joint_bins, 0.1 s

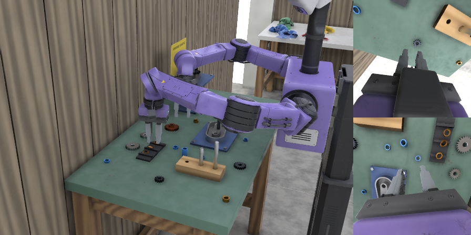R joints 102 11 86 77 86 91 -64, 505 83 141, -7 31 -95, 98 19 -1, 38. L joints 123 58 62 92 -38 -109 -20, 530 340 153, 0 0 -100, -99 -10 0, 21. Torso joints 716. Base. Camera 96 1508 807, 26 -87 -42, -95 -30 2

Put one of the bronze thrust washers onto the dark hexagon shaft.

118 123 131 114 129 116 129 103 128 128 128 128 128 128 128 58 128 128 128 128
